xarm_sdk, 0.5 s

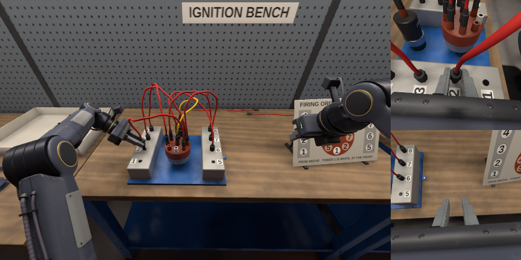R 426 -299 1136, 58 -2 -81, 2 -100 4, 23. L 578 236 976, 0 -78 -63, -100 1 0, 19. Base. Camera 59 0 1433, 80 1 -60, 1 -100 0
right.set_servo_cartesian([426.4, -299.3, 1135.8, 177.0, -35.5, 3.0])
right.set_gripper_position(175)
left.set_servo_cartesian([577.7, 236.3, 976.5, -179.7, -51.2, -90.5])
left.set_gripper_position(148)
base.move(0.0, 0.0, 0.0)

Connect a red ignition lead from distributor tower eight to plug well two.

right.set_servo_cartesian([426.8, -299.2, 1135.6, 177.1, -35.5, 3.0])
left.set_servo_cartesian([578.8, 237.1, 976.0, -180.0, -50.7, -90.1])
left.set_gripper_position(2)
base.move(0.1, 0.2, 0.0)
